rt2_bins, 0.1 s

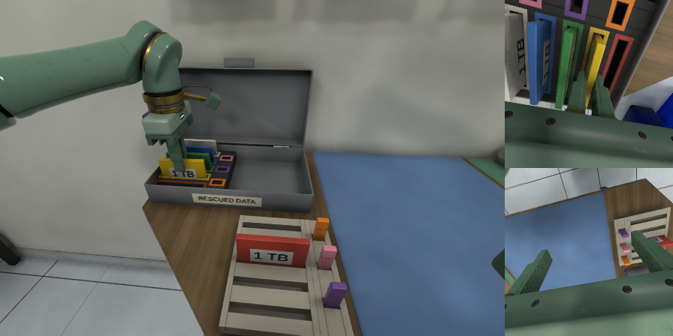R 377 -165 231, 0 0 -100, 0 100 0, 110. L 681 201 66, 0 -1 -100, -100 -1 0, 9. Base. Head 6 34. Camera 318 9 315, 82 8 -56, 10 -100 0

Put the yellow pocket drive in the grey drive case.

0 128 128 128 128 128 128 0 128 128 126 128 128 128 255 128 128 128 128 128
